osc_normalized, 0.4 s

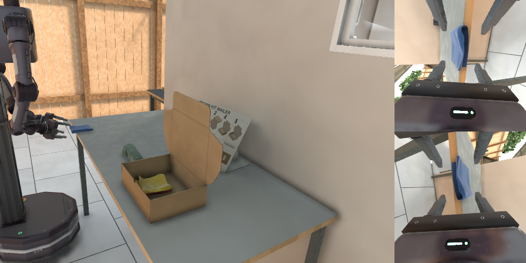R 236 -44 821, 86 40 -33, 35 2 94, 72. L 231 45 822, 93 -16 -34, -34 -1 -94, 72. Base. Camera 135 -1842 1461, 47 81 -34, 88 -48 6

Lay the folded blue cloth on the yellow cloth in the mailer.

[0.093, 0.017, -0.107, 0.012, -0.211, 0.003, -0.31, 0.095, -0.009, -0.108, 0.012, -0.210, -0.007, -0.31, 0.000, 0.000, 0.000]
